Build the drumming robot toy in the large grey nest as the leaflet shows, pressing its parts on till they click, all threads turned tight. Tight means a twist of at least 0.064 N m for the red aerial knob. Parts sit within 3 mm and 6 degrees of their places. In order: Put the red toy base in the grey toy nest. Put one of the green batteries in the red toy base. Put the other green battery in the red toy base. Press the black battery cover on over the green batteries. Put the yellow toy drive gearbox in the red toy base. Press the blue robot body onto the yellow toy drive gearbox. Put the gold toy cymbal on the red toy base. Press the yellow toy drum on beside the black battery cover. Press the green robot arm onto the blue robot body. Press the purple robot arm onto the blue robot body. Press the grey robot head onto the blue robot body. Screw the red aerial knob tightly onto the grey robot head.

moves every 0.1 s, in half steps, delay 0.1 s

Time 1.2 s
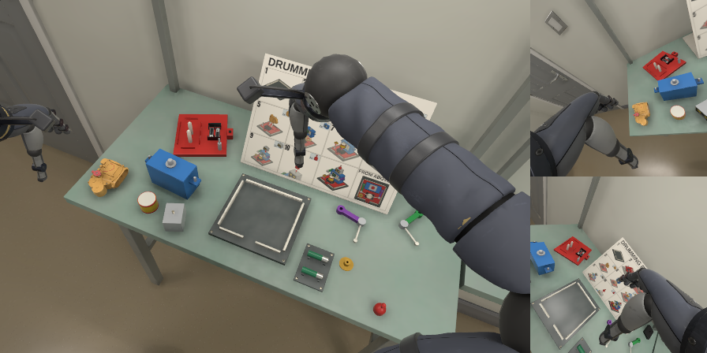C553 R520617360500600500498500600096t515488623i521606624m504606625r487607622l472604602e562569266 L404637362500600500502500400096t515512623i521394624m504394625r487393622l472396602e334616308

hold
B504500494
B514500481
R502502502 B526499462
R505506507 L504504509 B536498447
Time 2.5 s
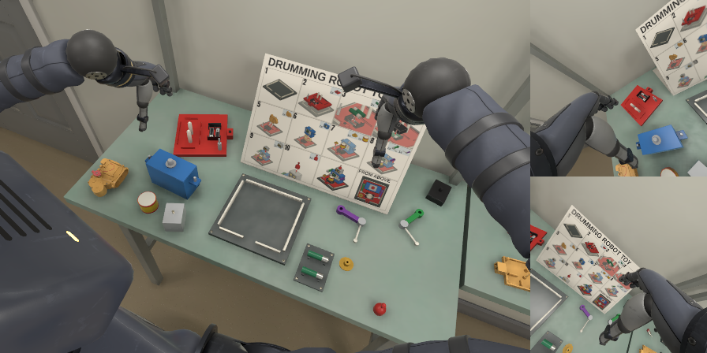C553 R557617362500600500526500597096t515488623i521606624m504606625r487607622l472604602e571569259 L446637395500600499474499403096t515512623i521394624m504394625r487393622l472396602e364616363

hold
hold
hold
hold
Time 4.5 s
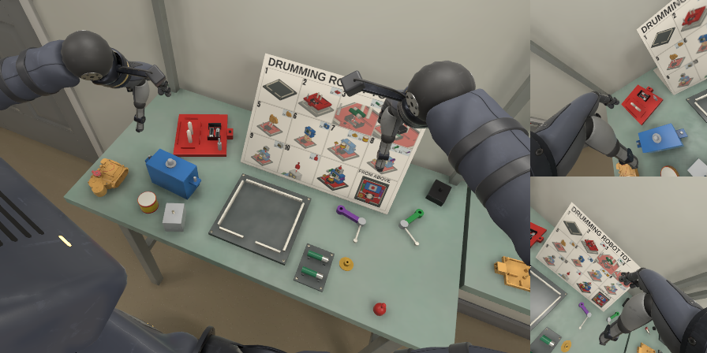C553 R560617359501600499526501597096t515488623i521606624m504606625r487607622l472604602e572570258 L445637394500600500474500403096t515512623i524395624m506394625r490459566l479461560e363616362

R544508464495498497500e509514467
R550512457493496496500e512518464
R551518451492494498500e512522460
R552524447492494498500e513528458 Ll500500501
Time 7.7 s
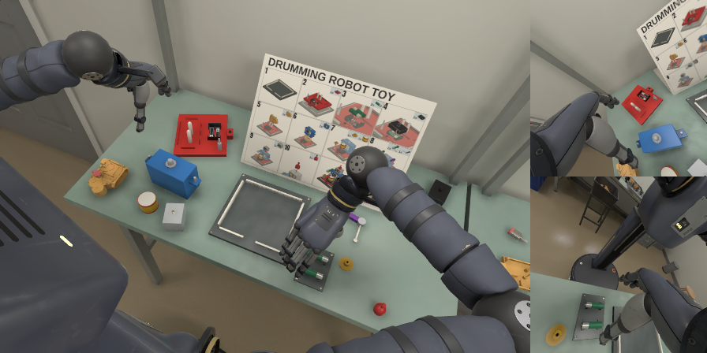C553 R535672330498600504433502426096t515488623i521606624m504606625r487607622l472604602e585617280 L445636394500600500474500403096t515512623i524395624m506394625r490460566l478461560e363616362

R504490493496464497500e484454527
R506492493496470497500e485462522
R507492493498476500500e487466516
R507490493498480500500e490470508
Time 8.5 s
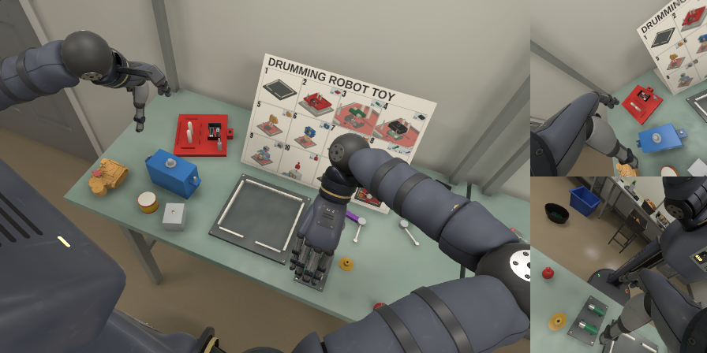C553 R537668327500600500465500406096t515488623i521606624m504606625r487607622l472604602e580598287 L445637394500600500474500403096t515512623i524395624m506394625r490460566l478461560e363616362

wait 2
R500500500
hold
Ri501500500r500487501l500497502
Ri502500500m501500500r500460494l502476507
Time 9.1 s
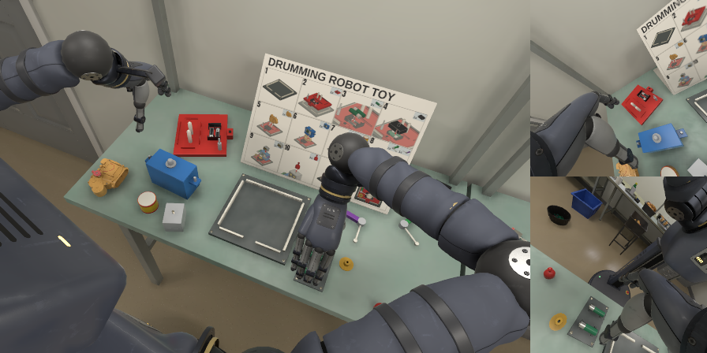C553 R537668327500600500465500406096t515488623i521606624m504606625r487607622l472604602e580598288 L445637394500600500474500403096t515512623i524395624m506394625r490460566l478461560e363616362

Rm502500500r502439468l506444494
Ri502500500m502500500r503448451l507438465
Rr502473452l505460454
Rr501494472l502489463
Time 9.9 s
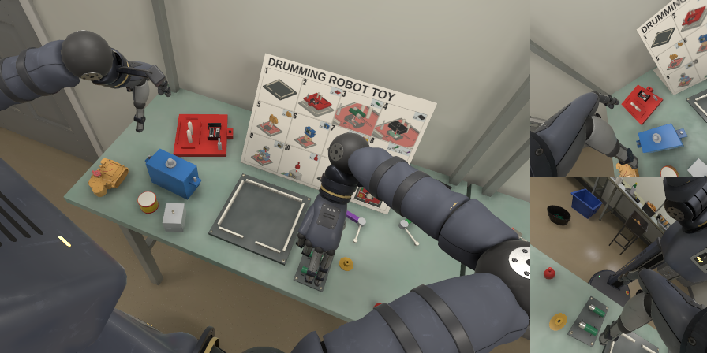C553 R537668327500600500465500406096t515488623i524605624m506606625r490540566l478538562e580598288 L445637394500600500474500403096t515512623i524395624m506394625r490460566l478461560e363616362

R500562500t500515501i500488500m500488500 L532550552500488500500t500493501i500505500m500511500
R502564500500498500500t500513500i500490499m500488500e504538511 L540564565500486500500t500495500i500504500m500505500
R500554500t500513500i500489500m500488500e502536513 L545568568502484500500t500498500m501500500
R500540500t500513500i500488500m500488500 L545570568502484500500t500486501i500506501m500505500r500500499l501500498
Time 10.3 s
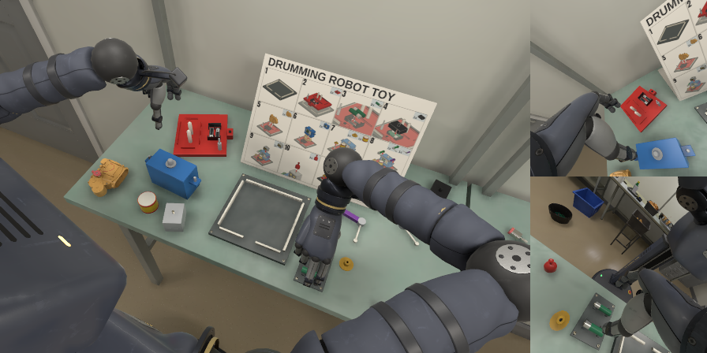C553 R537679327500600500466500406072t515504624i524589625m506592625r490540566l478539560e580604290 L451646404500600499482499402082t515502625i524403625m506407625r490460566l478461560e370621365

R500524500t500512500i500488500m500488500 L545570570502484498500t500499500i500501500m500501500r499500500l501500500
Rt500511500i500488500m500488500 L542570572502482498500t500486500i500507500m500508499r500500499l500500498
Rt500509500i500493500m500488500 L543568568502482500500t500505499i500500499m500498500r500500501l500500501e569518510
Rt500508500i500495500m500495500 L542564566502484500500
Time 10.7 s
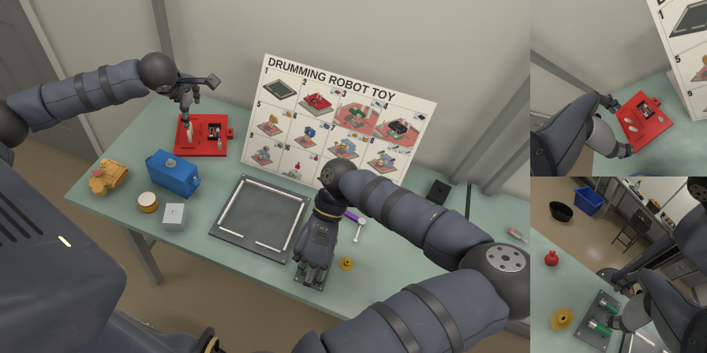C553 R537685327500600500466500406042t515518624i524573625m506576625r490540566l478539560e580607292 L461661419500600499494499400070t515494625i524408626m506410625r490460566l479461559e383627368

Rt500502500i500497500m500495500 L535560556502486498500
Rt500503500 L528556542502490498500
Rt500505499i500497499m500496499r500500499 L517546528502494498500
Rt499500500i500499500m500499500r500501500 L507536514
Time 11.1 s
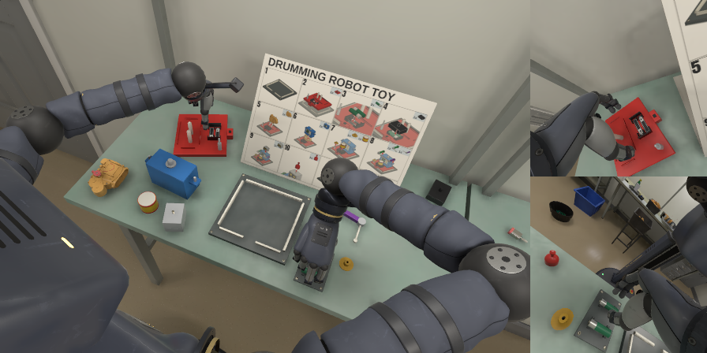C553 R537685327500600500466500406029t515524624i524568625m506568625r490540566l478539560e580607291 L469675432500600500505500400076t515498624i524408625m506407625r490460566l479461560e399632369

Rt500505499i500497499m500497499 L501522504
Rt500499500i500501500m500501500 L500510500
Ri500501500
Rm500501501r500499500
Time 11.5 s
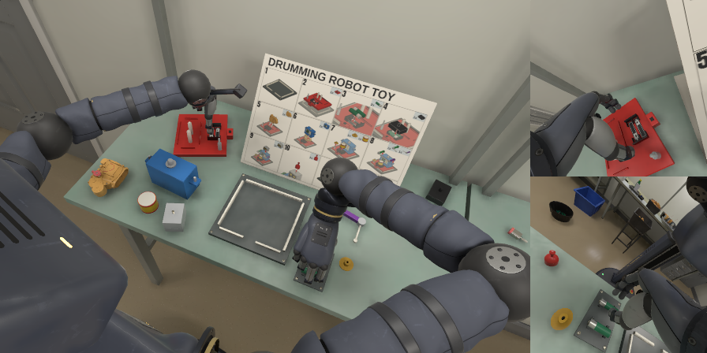C553 R537685327500600500466500406023t515528624i524566625m506566625r490541566l478539560e580607291 L469680433500600500505500400076t515498624i524408625m506407625r490460566l479461560e399634368

hold
hold
hold
L502522498
L504544499498500502500
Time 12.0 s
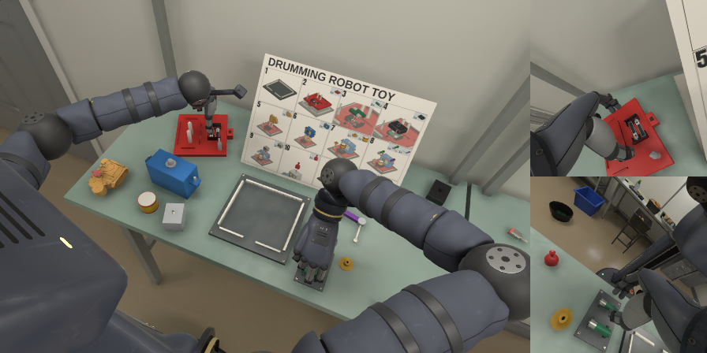C553 R537685327500600500466500406026t515526624i524567625m506567626r490540566l478539559e580607291 L469680433500600501505501400076t515498624i524408625m506407625r490460566l479461560e399634368

L502550498
L502542500t500495500i500505500m500504500
L500534500m500505500
L500522500t500494500i500506500m500505500e502504498
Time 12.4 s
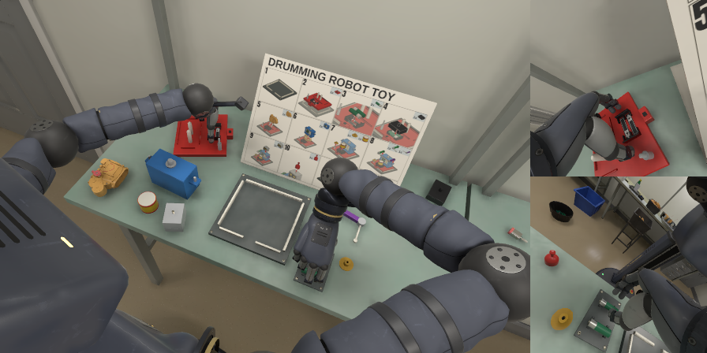C553 R537685327500600500466500406026t515526624i524567625m506567626r490540566l478539559e580607291 L470690433500600499505499400072t515496624i524410625m506409625r490460566l479461560e401638367

L498512500t500494500i500506500m500505500
Lt500495500i500506500m500505500
Lt500495500i500506500m500505500
Lt500495500i500506500m500505500
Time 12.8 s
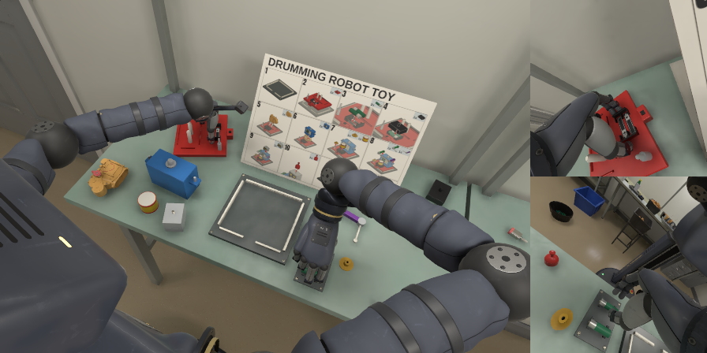C553 R537685327500600500466500406026t515526624i524567625m506567626r490540566l478539559e580607292 L470692433500600500505500400059t515490624i524417625m506415625r490460566l479461560e401639367

Lt499500500i500505500m500505500
Li500499500m500505500
Li500499500m500505500
Lt500499500m500505500
Lt501487499i499506500m500505499r500500499l500500499
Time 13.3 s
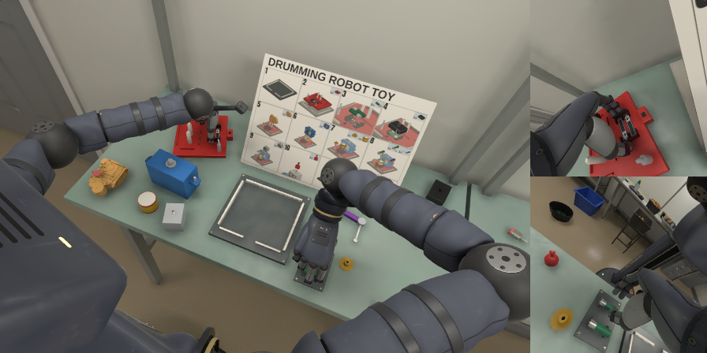C553 R537685327500600500466500406026t515526624i524567625m506567626r490540566l478539559e580607292 L470692433500600500505500400057t515491624i524419625m506420625r490460566l479461560e401639367

Lt503463493i498518498m500515496r500500497l500500498
Lt506443479i498529493m499525491l501500497
Lt507440474i498531492m499529489r500500497
Lt507440472i497533490m499532487r500500497l501499497
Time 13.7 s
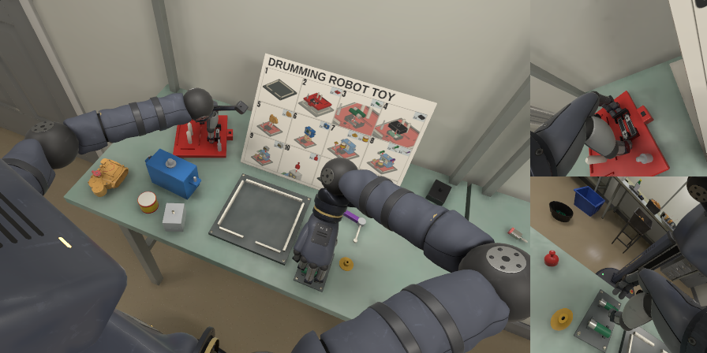C553 R537685327500600500466500406026t515526624i524567625m506567626r490540566l478539559e580607292 L470692432500600500505500400051t515487624i524421625m506421625r490460564l479461558e401639367

Li497534490r500500497
Lr500500497l500500498
Lr500500497l500500498
L500496500
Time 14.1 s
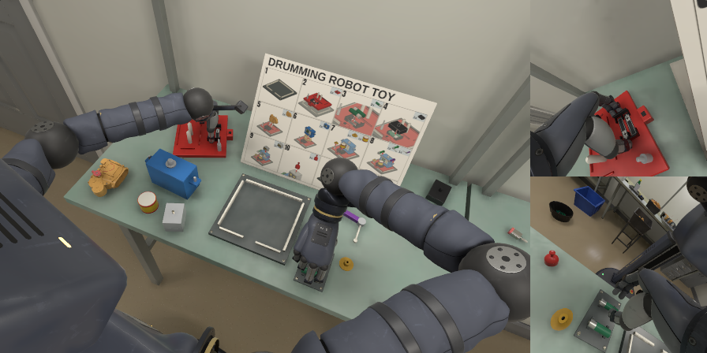C553 R537685327500600500466500406026t515526624i524567625m506567626r490540566l478539559e580607292 L470692432500600499505499400051t515487625i525421625m507421625r490460560l479460555e401639367

L502472492r500499497l500499498
L502442482502502500500
L503428466502520500500
L502426449500538502500r499499499l500499498
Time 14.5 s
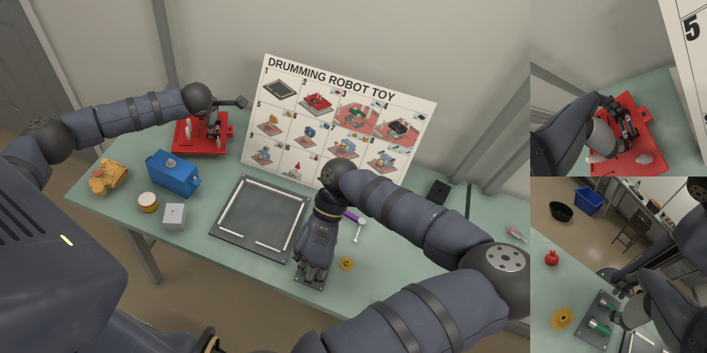C553 R537685327500600500466500406026t515526624i524567625m506567626r490540566l478539559e580607292 L470683429500600500500500400051t515487625i525421625m507421625r490459557l479459553e397635368

L501422435498548502500e442468502
L505418425498552502500e445462501
L509422418498556502500r500499499e449468498
L514430413498560502500e460472498
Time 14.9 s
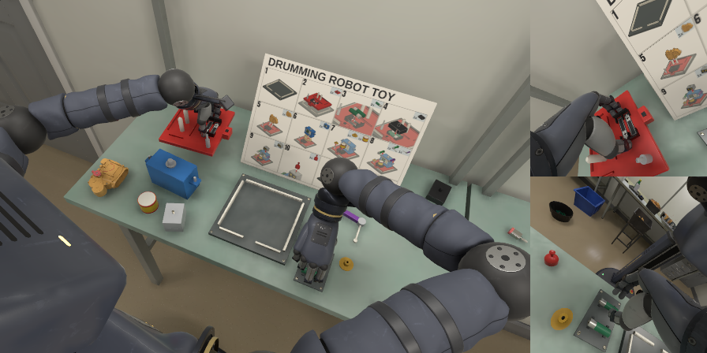C553 R537685327500600500466500406026t515526624i524567625m506567626r490540566l478539559e580607292 L471666414498600500463499407051t515487625i525421625m507421625r490458557l478459551e385629368

L518444410497562504500
L525456409497562504500
L530470412498562502500
L534484415498562502500
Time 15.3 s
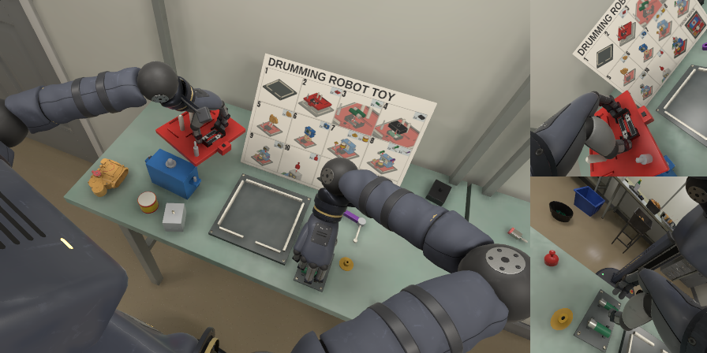C553 R537685327500600500466500406026t515526624i524567625m506567626r490540566l478539559e580607291 L475657397496600500430497428051t515487625i525421625m507421625r490458556l478459551e381626368

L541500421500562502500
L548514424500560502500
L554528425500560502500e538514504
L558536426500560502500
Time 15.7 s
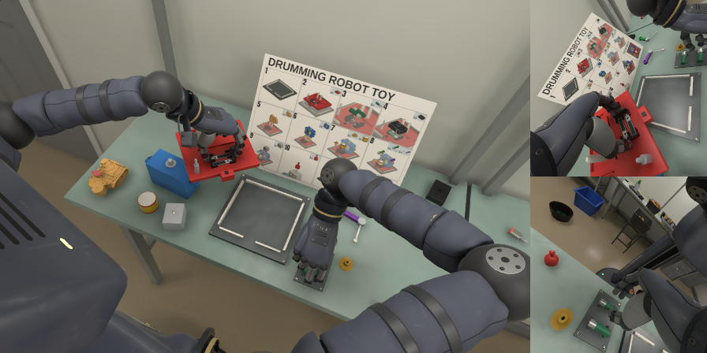C553 R537685327500600500466500406026t515526624i524567625m506567626r490540566l478539559e580607291 L485659378495600502404495471051t515487625i525421625m507421625r490458556l478459551e386628368

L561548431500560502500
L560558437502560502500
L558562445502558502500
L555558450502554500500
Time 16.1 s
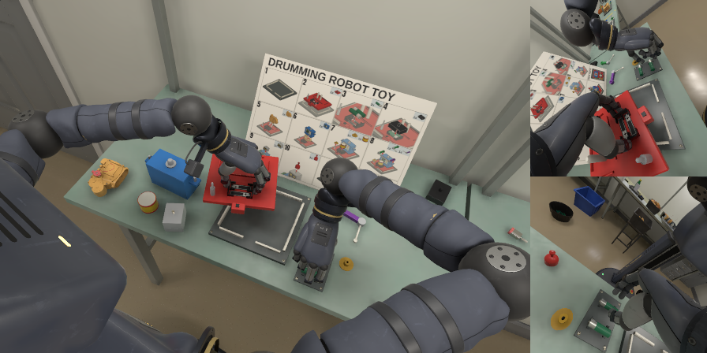C553 R537685327500600500466500406026t515526624i524567625m506567626r490540566l478539559e580607292 L496669366494600505401494510051t515487625i525421625m507421625r490458556l478459551e396633368

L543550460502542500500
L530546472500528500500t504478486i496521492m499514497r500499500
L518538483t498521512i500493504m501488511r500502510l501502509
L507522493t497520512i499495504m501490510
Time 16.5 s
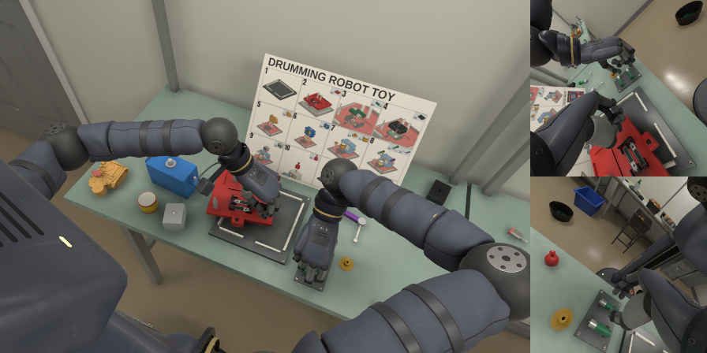C553 R537685327500600500466500406026t515526624i524567625m506567626r490540566l478539559e580607292 L505680358495600506407493536000t518446613i525444622m506451616r490457556l478459551e407639366

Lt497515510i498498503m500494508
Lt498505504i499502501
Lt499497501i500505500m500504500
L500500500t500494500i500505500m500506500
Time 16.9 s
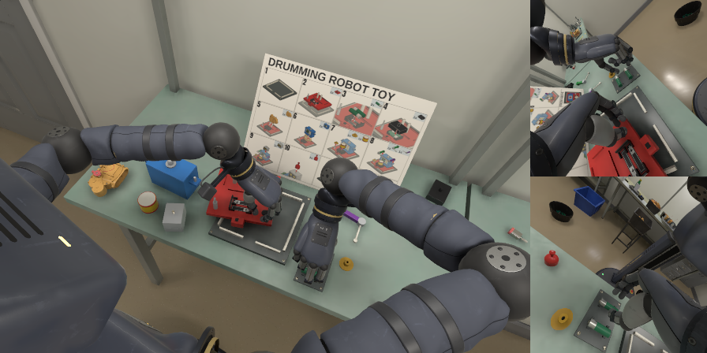C553 R537685327500600500466500406026t515526624i524567625m506567626r490540566l478539559e580607292 L506682358495600506407493536004t515462625i524441625m507444626r490460566l479461560e408641366

L498498502t500502500i500499500m500496500
L484490517498492500500t500514500i500490500m500487500
L468480534495484497500t500523500i500480500m499477500
L459476543493478494500t500528500i500475500m499474500
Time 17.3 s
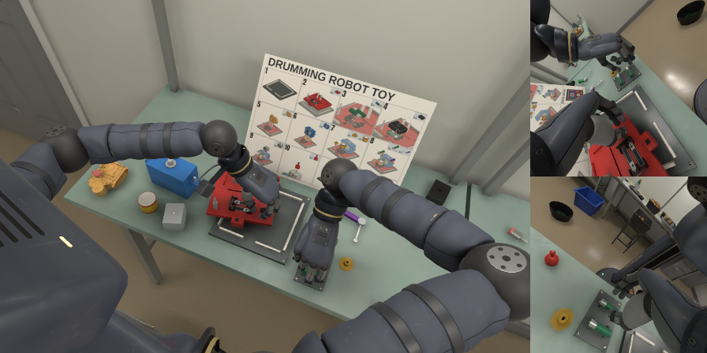C553 R538685327500600500466500406026t515526624i524567625m506567626r490540566l478539559e580607292 L504680360495600505406494533014t515467625i524438625m507438625r490460566l479461560e406641366

L459476543493478494500t500528500i500474500m500473500
L466480536495482495500
L476486526496486497500t500511499
L487492514
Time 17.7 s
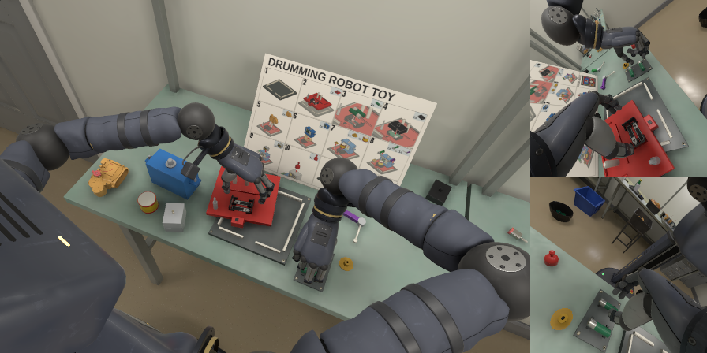C553 R537685327500600500466500406026t515526624i524567625m506567626r490540566l478539559e580607292 L496676368499600500402499519073t515497625i524409626m507409626r490460566l479461560e396640367

Li500499500
hold
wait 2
L500522500500500498500
L502546500
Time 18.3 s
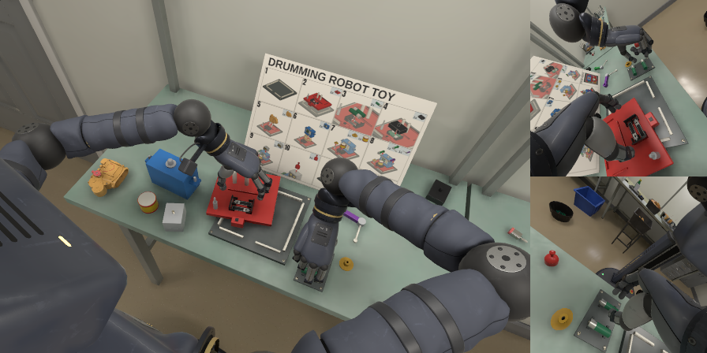C553 R537685327500600500466500406026t515526624i524567625m506567626r490540566l478539559e580607292 L495675369499600500401499517076t515499624i524408626m507407625r490460566l479461560e394640367

L500552500
L500544500t500495500i500503500m500504500
L500534500i500504500m500505500
L500526500t500494500i500504500
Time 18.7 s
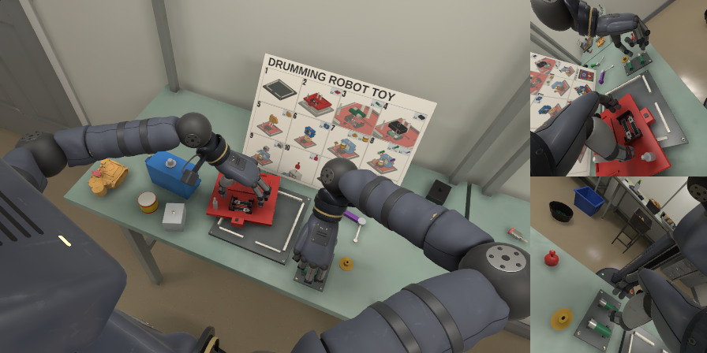C553 R537685327500600500466500406026t515526624i524567625m506567626r490540566l478539559e580607292 L495685370500600500401500517075t515498624i524408626m507408625r490460566l479461560e394645365

L500512500t500494500i500504500m500505500
Lt500494500i500504500m500505500
Lt500495500i500504500
Lt500495500i500504500m500505500
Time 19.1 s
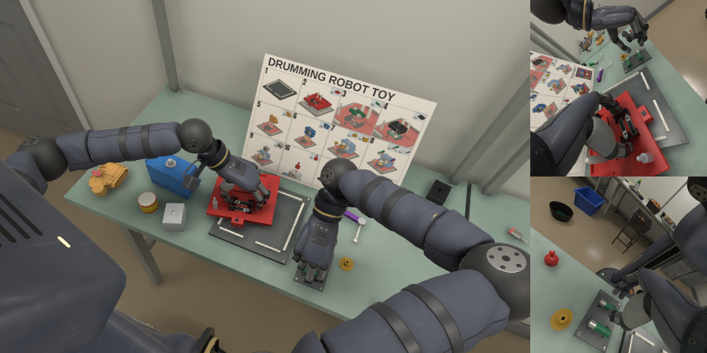C553 R537685327500600500466500406026t515526624i524567625m506567626r490540566l478539559e580607292 L495688370501600500401500517063t515491624i524413626m507413625r490460566l479461560e394647365

Lt500500501i500505500m500505500
Lm500505500
Lt500501500i500505500m500505500
Li500505500m500501500
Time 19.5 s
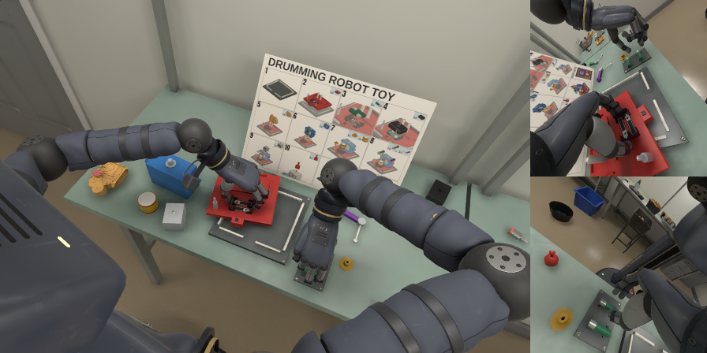C553 R537685327500600500466500406026t515526624i524567625m506567626r490540566l478539559e580607292 L495687370500600500401500517057t515490625i524418626m507418625r490460566l479461560e394647365

Li500501500
Lt501476497i499510499m499510498r500500499l500500499
Lt504454487i498522495m499521493r500500497l500500497
Lt506440475i497532491m499530489
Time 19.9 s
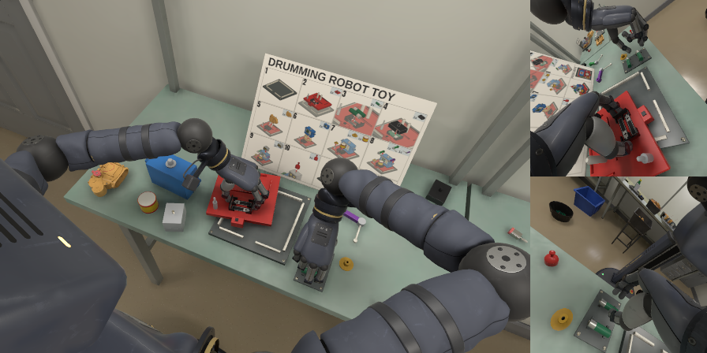C553 R537685327500600500466500406026t515526624i524567625m506567626r490540566l478539559e580607292 L495688370500600500401500517053t515488624i524420626m506420625r490460566l479461559e394647365

Lr500500497
Lt507441473i497534490m499533488r500500497l501499498
Ll501499498
Lt507441472r500500497l501499498
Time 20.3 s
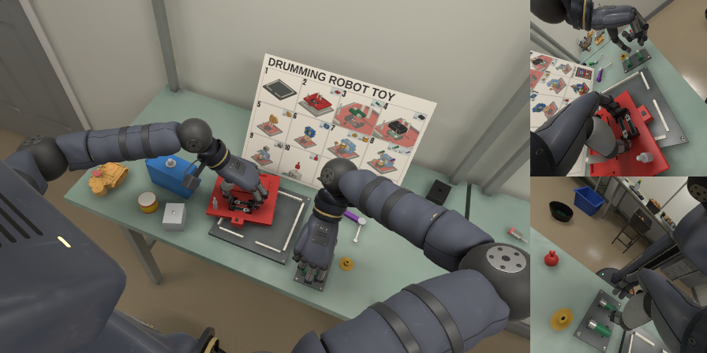C553 R537685327500600500466500406026t515526624i524567625m506567626r490540566l478539559e580607292 L495688370500600500401500517051t515487624i524421625m507421625r490460562l479460556e394647365

L500500498r500500497l500500498
L503480496e499482506
L508460489502504500500r500499497l500500498
L526458471505516503500
L541474451507526506500
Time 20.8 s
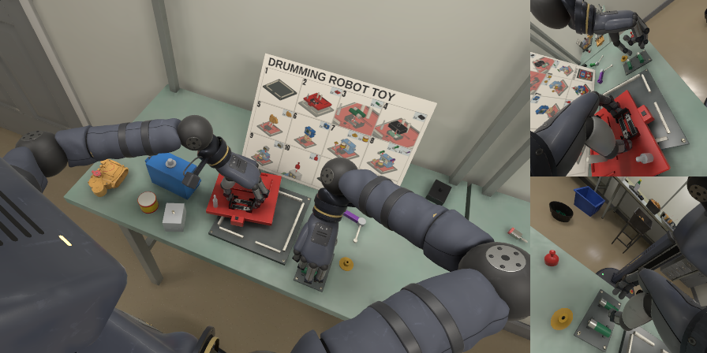C553 R537685327500600500466500406026t515526624i524567625m506567626r490540566l478539559e580607292 L496684369500600501402500518051t515487625i524421625m508421625r490459559l479460553e394644366

L543488450507528506500m497532487r500499499l500499498
L535498458507524506500
L521510476504514503500
L508520489r499499499
